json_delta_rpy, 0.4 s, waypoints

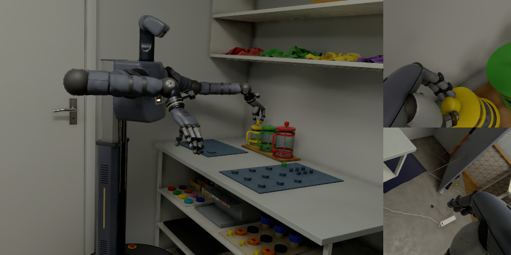R 399 -441 239, 0 0 -100, 87 -50 0, 96, tips 15 -12 123, 21 106 124, 4 106 125, -13 107 122, -28 104 102. L 510 691 170, -1 -1 -100, -72 -70 1, 18, tips 15 -30 124, 24 -63 125, 6 -64 125, -10 -42 56, -22 -41 52. Base. Camera 771 -1750 565, -26 95 -19, 96 28 5

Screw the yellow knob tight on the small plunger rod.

{"right": {"position": {"x": 0.5, "y": 0.9, "z": 0.3}, "rotation": {"roll": -0.1, "pitch": 0.0, "yaw": 0.0}}, "left": {"position": {"x": 0.8, "y": 1.0, "z": -3.1}, "rotation": {"roll": -0.2, "pitch": -0.3, "yaw": -42.9}, "grip": 0.04, "thumb": {"thumb_x": 0.9, "thumb_y": -12.7, "thumb_z": -3.2}, "index": {"index_x": -1.3, "index_y": 7.9, "index_z": -2.3}, "middle": {"middle_x": -0.2, "middle_y": 6.1, "middle_z": -2.0}, "ring": {"ring_x": 0.0, "ring_y": -2.0, "ring_z": -1.0}, "little": {"little_x": 0.0, "little_y": -1.0, "little_z": -1.0}}}
